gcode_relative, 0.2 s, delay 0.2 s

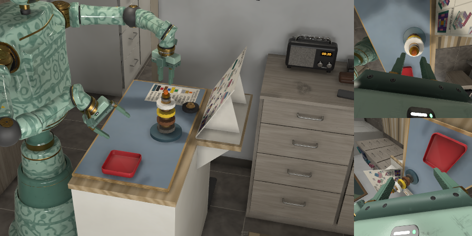R 436 -135 208, 57 37 -73, -60 -42 -68, 103. L 544 141 275, -2 1 -100, 95 -32 -2, 39. Base. Camera 1062 -1537 1245, -22 80 -55, 96 28 1

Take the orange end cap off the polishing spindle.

T1 G91 G1 X10.4 Y39.8 Z-20.0 A-9.0 B-11.0 C10.8 S103.0
T2 G91 G1 X0.2 Y0.4 Z0.0
